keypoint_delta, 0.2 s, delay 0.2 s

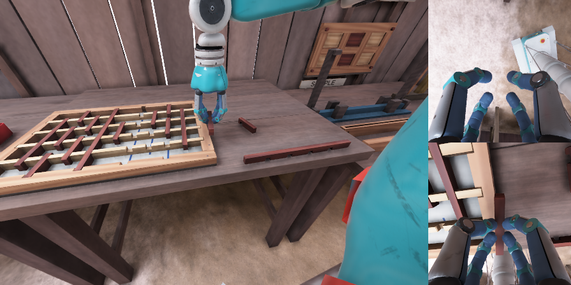R -10 198 362, 0 100 0, 76 0 -65, 14, tips 0 -13 122, 14 0 122, 0 14 123, -14 0 122. L -434 52 -65, 1 100 -1, 39 0 92, 31, tips 0 22 123, 22 0 123, 0 -22 123, -22 0 123. Base. Head -43 38. Camera 278, 0 61 79, 100 0 0

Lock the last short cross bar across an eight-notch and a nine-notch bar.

R404503488509499490490499511t500522485i468500474m500467472r533500473 L500500500502500504498500495t500501499i500500500m500500500r500500500 B500500500
